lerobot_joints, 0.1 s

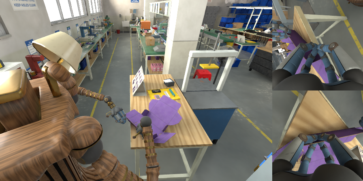R joints 54 44 -86 131 51 -98 11, 542 -58 65, 20 33 -92, 57 73 38, 2, tips 0 -11 178, 11 -1 179, 0 11 178, -11 1 179. L joints 90 74 -120 130 89 -37 2, 479 192 30, 23 -72 -65, -81 22 -54, 3, tips 0 12 177, 12 1 178, 0 -11 178, -12 0 178. Torso joints 284. Base. Camera 65 -664 1019, 46 70 -54, 83 -55 0
{"right_j1.pos": 54.4, "right_j2.pos": 43.8, "right_j3.pos": -86.4, "right_j4.pos": 130.6, "right_j5.pos": 51.0, "right_j6.pos": -97.6, "right_j7.pos": 11.2, "right_grip.pos": 1, "right_thumb_x.pos": 0.0, "right_thumb_y.pos": -11.0, "right_thumb_z.pos": 178.0, "right_index_x.pos": 11.2, "right_index_y.pos": -0.6, "right_index_z.pos": 178.5, "right_middle_x.pos": -0.3, "right_middle_y.pos": 10.8, "right_middle_z.pos": 177.8, "right_ring_x.pos": -10.9, "right_ring_y.pos": 1.2, "right_ring_z.pos": 178.7, "left_j1.pos": 90.3, "left_j2.pos": 73.8, "left_j3.pos": -120.1, "left_j4.pos": 130.0, "left_j5.pos": 89.5, "left_j6.pos": -37.0, "left_j7.pos": 1.8, "left_grip.pos": 2, "left_thumb_x.pos": 0.0, "left_thumb_y.pos": 12.4, "left_thumb_z.pos": 177.5, "left_index_x.pos": 12.4, "left_index_y.pos": 1.3, "left_index_z.pos": 178.4, "left_middle_x.pos": 0.0, "left_middle_y.pos": -10.7, "left_middle_z.pos": 178.0, "left_ring_x.pos": -12.4, "left_ring_y.pos": 0.2, "left_ring_z.pos": 178.2, "t1.pos": 283.9, "forward.pos": 0.0, "left.pos": 0.0, "turn_left.pos": 0.0}

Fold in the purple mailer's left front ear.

{"right_j1.pos": 54.2, "right_j2.pos": 43.7, "right_j3.pos": -86.4, "right_j4.pos": 129.9, "right_j5.pos": 51.2, "right_j6.pos": -97.6, "right_j7.pos": 11.3, "right_grip.pos": 0, "right_thumb_x.pos": -1.0, "right_thumb_y.pos": 13.0, "right_thumb_z.pos": 161.0, "right_index_x.pos": -21.8, "right_index_y.pos": 13.4, "right_index_z.pos": 152.5, "right_middle_x.pos": -3.2, "right_middle_y.pos": -21.2, "right_middle_z.pos": 152.8, "right_ring_x.pos": 24.2, "right_ring_y.pos": -15.8, "right_ring_z.pos": 150.6, "left_j1.pos": 87.8, "left_j2.pos": 73.8, "left_j3.pos": -116.1, "left_j4.pos": 126.1, "left_j5.pos": 96.5, "left_j6.pos": -40.3, "left_j7.pos": -4.0, "left_grip.pos": 0, "left_thumb_x.pos": 0.0, "left_thumb_y.pos": 10.6, "left_thumb_z.pos": 176.5, "left_index_x.pos": 9.0, "left_index_y.pos": 2.0, "left_index_z.pos": 176.8, "left_middle_x.pos": 0.0, "left_middle_y.pos": -8.2, "left_middle_z.pos": 175.8, "left_ring_x.pos": -8.9, "left_ring_y.pos": 0.1, "left_ring_z.pos": 176.3, "t1.pos": 283.5, "forward.pos": 0.0, "left.pos": 0.0, "turn_left.pos": 0.0}
